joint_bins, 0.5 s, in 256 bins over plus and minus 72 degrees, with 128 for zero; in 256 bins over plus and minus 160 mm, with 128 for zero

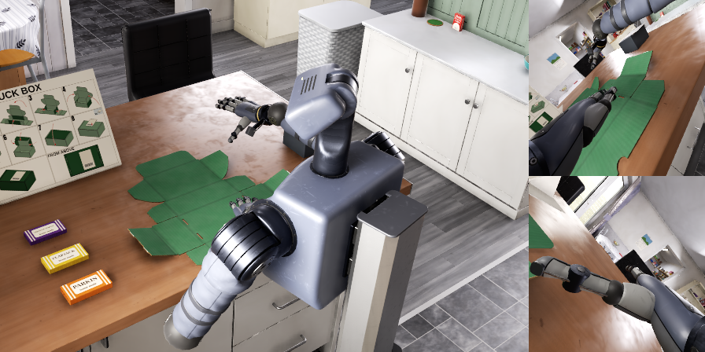R joints 33 42 -19 78 29 -40 6, 706 -439 985, 42 -18 -89, 91 7 42, 96, tips 122 3 33, 26 143 97, 4 154 102, -17 145 97, -40 123 85. L joints 23 10 -70 124 -4 -80 37, 345 -119 942, 18 -15 -97, -74 63 -23, 30, tips 55 -104 74, 27 -144 97, 4 -153 102, -18 -145 98, -40 -123 85. Torso joints 769. Base. Camera -585 974 2129, 52 -63 -57, -74 -67 6

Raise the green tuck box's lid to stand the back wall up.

119 121 134 124 108 134 141 255 128 128 128 128 128 128 128 128 128 128 128 128 128 128 128 124 130 124 123 123 135 130 79 128 128 128 128 128 128 128 128 128 128 128 128 128 128 128 128 128 128 128
